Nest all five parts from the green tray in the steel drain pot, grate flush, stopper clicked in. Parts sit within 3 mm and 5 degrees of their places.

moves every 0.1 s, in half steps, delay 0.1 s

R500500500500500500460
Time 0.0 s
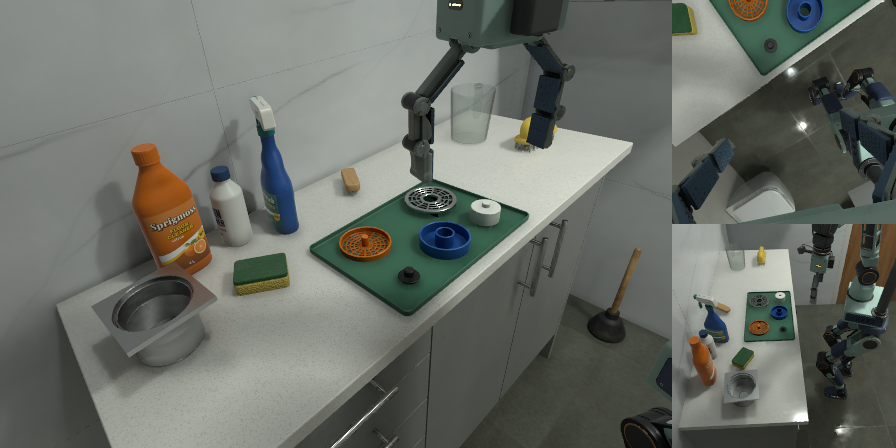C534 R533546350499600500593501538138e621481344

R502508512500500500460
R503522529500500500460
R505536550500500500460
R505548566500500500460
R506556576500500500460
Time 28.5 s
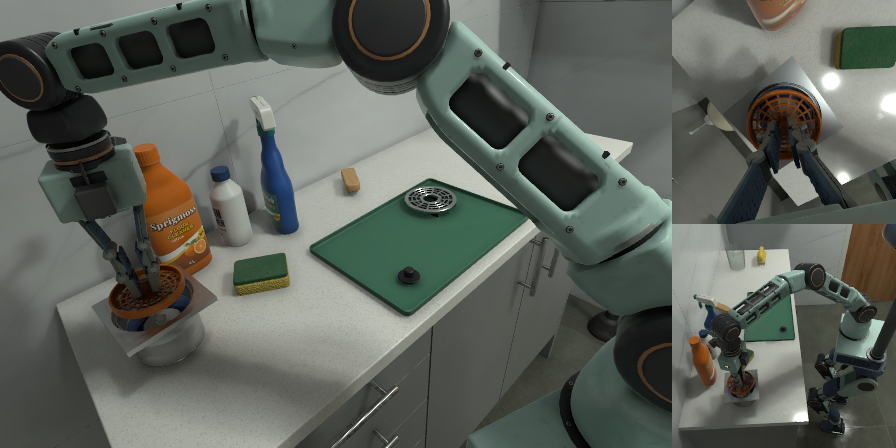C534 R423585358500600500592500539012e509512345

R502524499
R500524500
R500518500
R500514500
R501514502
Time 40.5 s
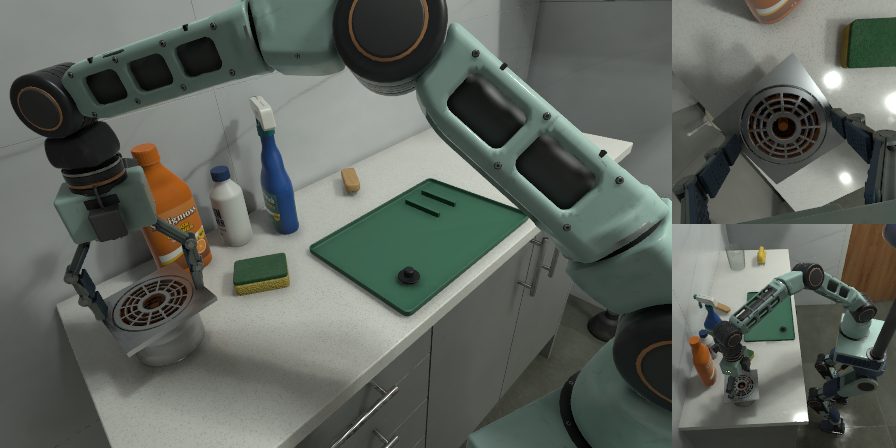C534 R423592358500600499592501538120e510513347

hold
R504474502e507496505
R512450505500500500460
R544452513500500500460
R579470520500500500460
R601490525
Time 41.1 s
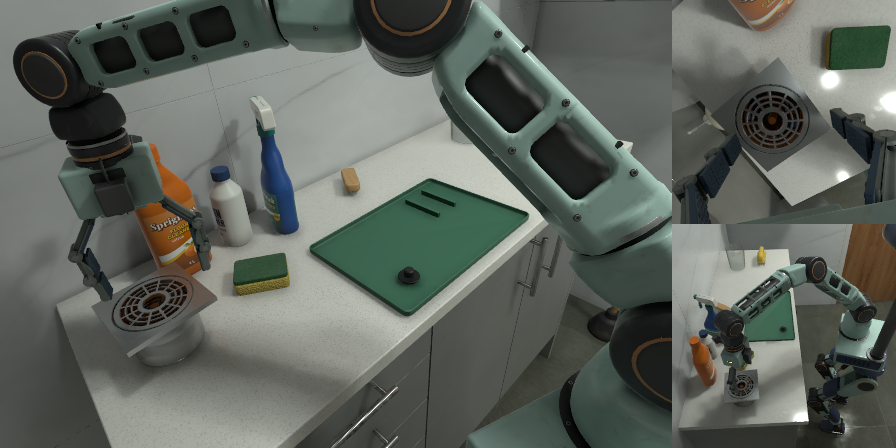C534 R430584360500600499592501539120e514509347

R607506525
R604514525
R605514527500500497460
R605514527500500497460
R605516527499500498460
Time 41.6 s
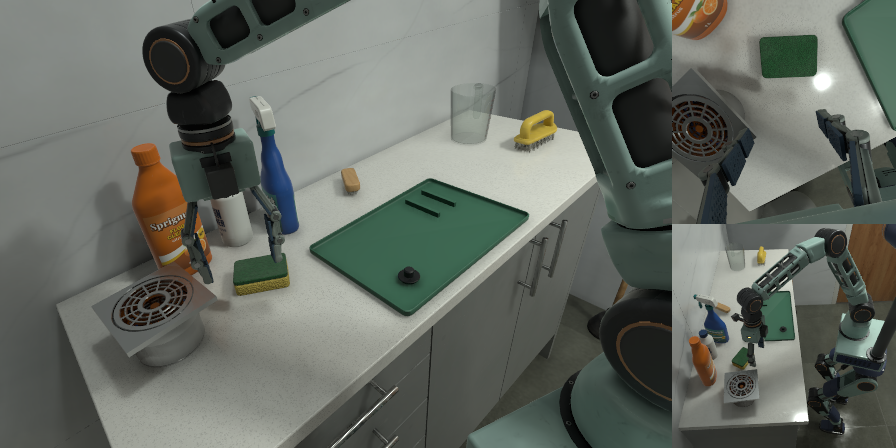C534 R462587368499600500592501538075e543490343

R604514525499500498460
R605514527500500497470
R605514527
R603514527
R605514527
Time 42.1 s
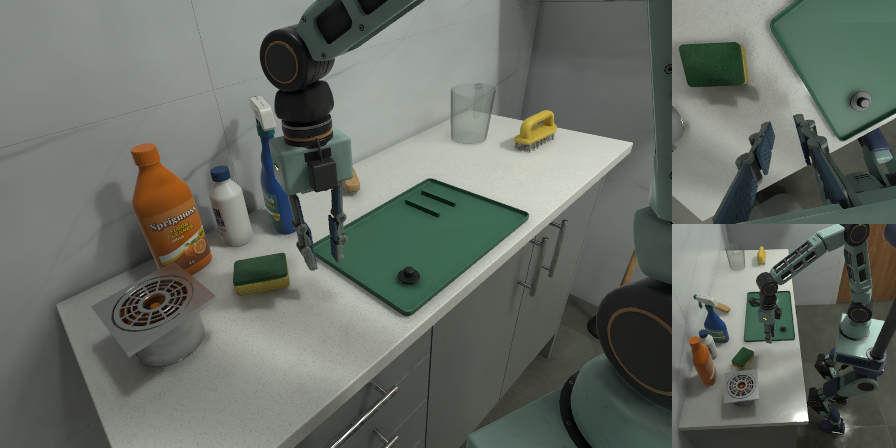C534 R492591376499600500592501538031e557483331

R604514525
R605514527
R600516526
R573522520
R546526511
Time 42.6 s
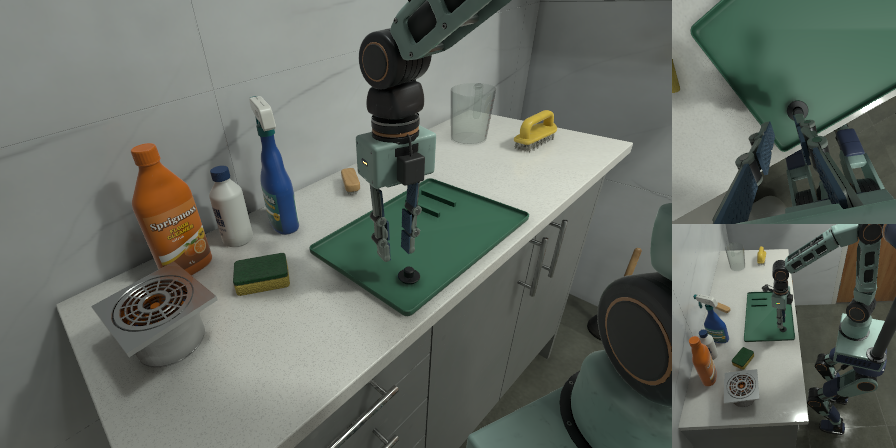C534 R517595382499600500592501538031e563481322

R519518505
hold
hold
hold
R498522501
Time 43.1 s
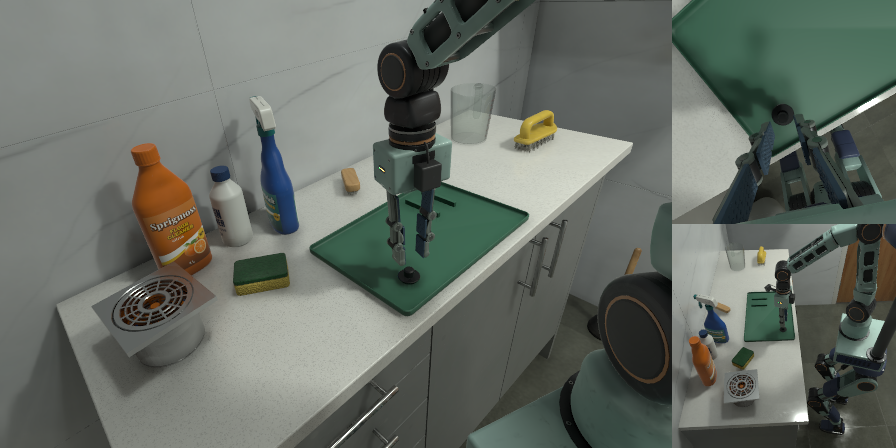C534 R521598383500600500592500538031e563481322

R498542504
R498546504
R498536501
R500522500e504504517
Re506502508
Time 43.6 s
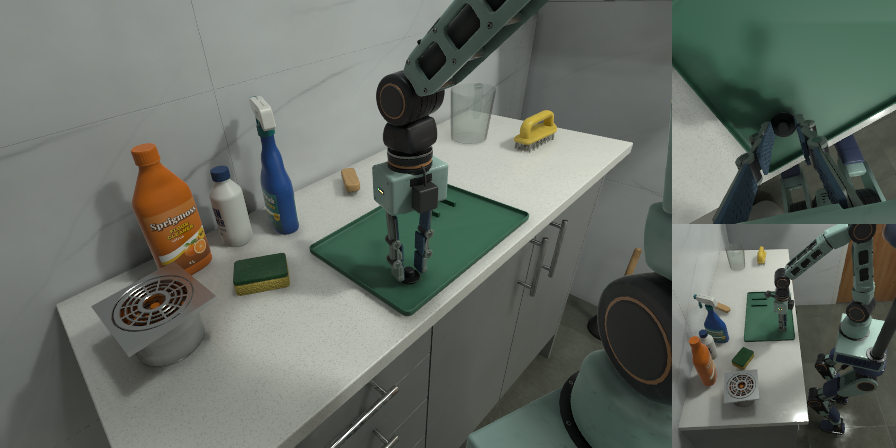C534 R520608383500600499592500539031e563482330

hold
R500502500
R500500500500500500469
R500500500
hold
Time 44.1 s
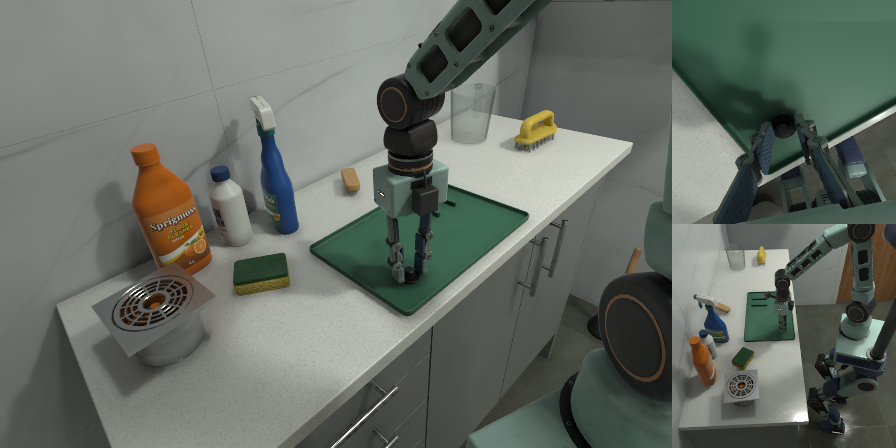C534 R520608383500600500592500539025e563482331

hold
hold
hold
hold
hold
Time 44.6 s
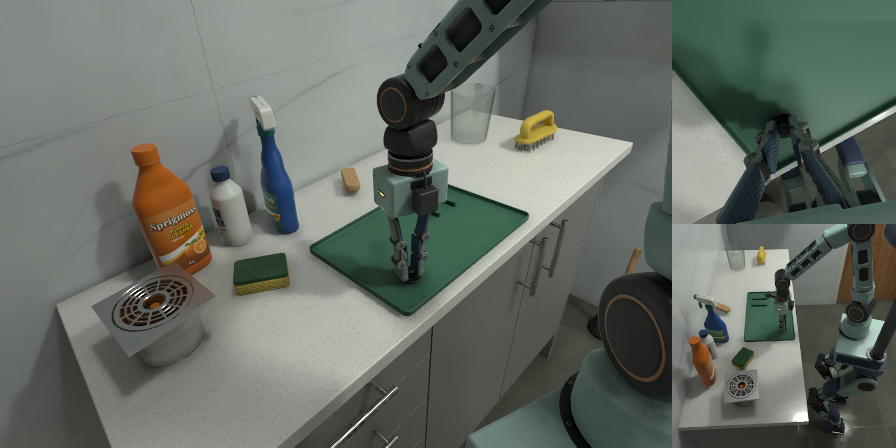C534 R520608383500600500592500539016e563482331

R496478498
R486456496
R457452489
R427460480
R410470476
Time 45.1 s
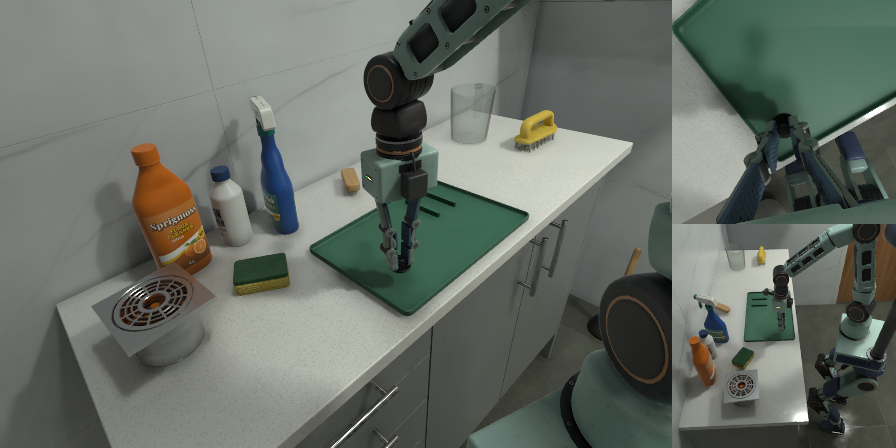C534 R511598381500600500592500538016e562482327

R403476474500500500500
R403478474
R404478476
R404478476
R406478477
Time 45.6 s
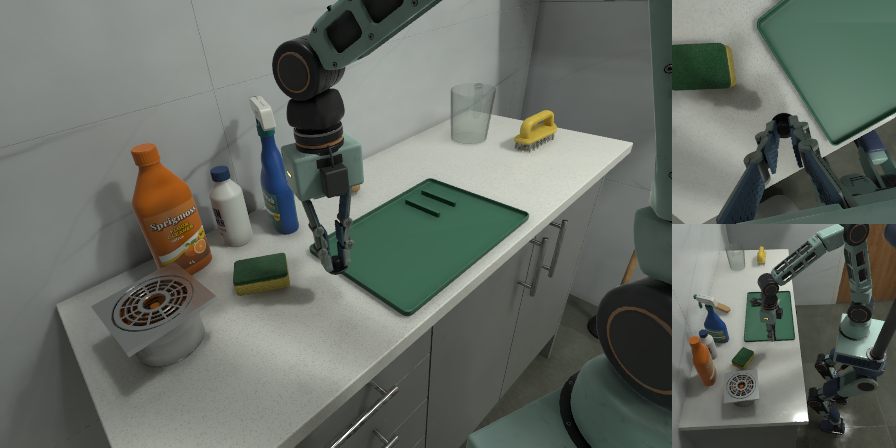C534 R485592374501600500592499538016e554485336

R403478474
R406478474
R407478476e449528532
R404478476e445532530
R404478476e437536521
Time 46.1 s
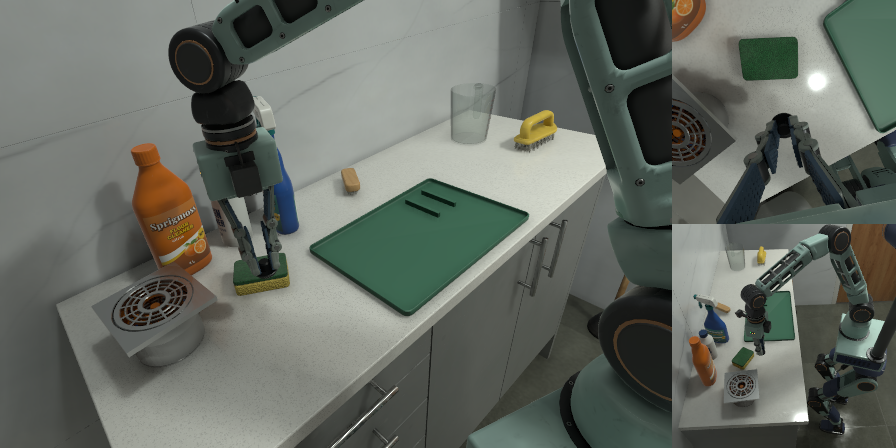C534 R461586368501600500592499538016e543491343

R406478474501500502500e432538515
R407478476
R406480477
R404484476
R411492478
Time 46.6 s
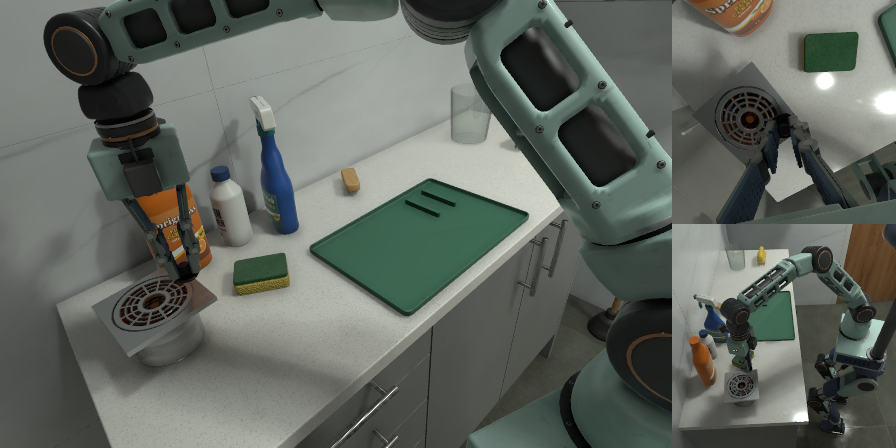C534 R431580361501600500592499538016e517506347

R442512483
R471528493
R490520500
R498508501
hold
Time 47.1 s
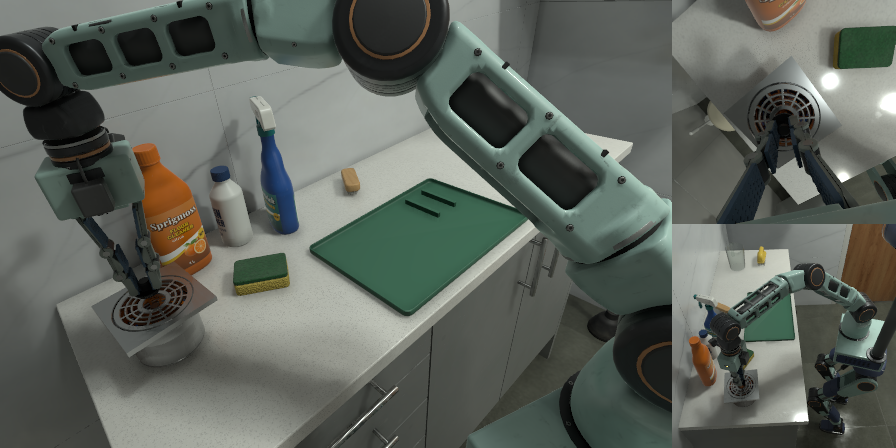C534 R423584358500600500592500538016e509512345

hold
R501512502496500501500
R501524502493500501500
R501526502494500499500
R500520500
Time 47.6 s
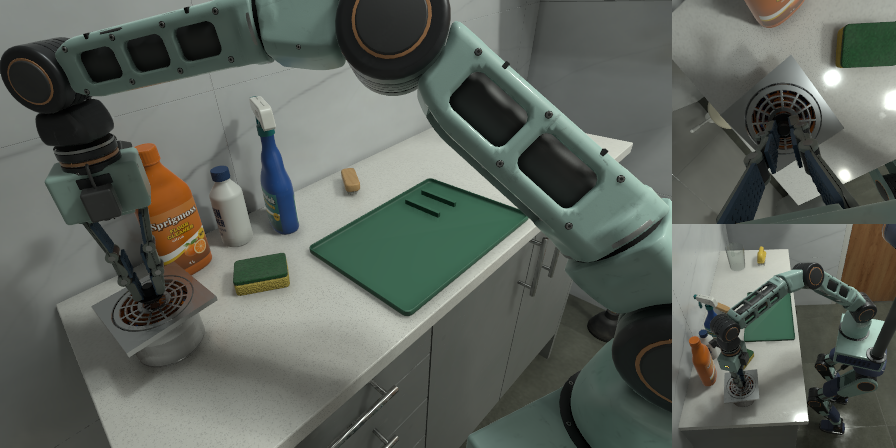C534 R423587359500600497592501538016e510513347

R500516500
R500518500
R500522500
R500528500
R500528500
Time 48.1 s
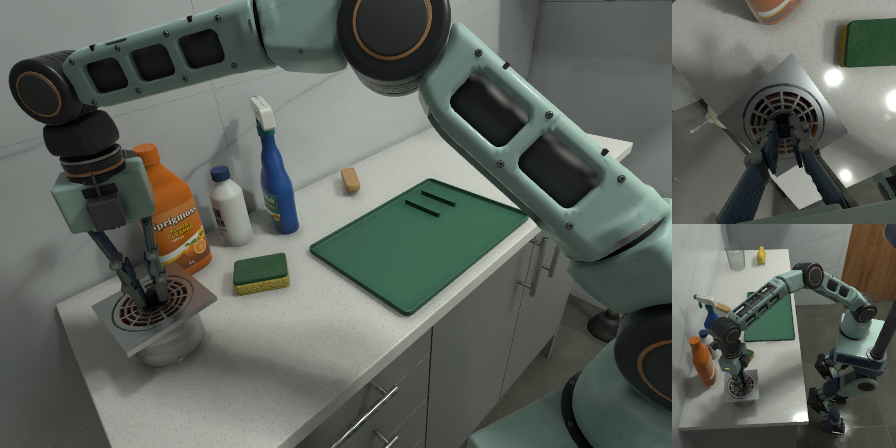C534 R423589358499600497592502538016e510513347

hold
hold
R500514500
R500504500499500498524
R500502500499500498500
hold
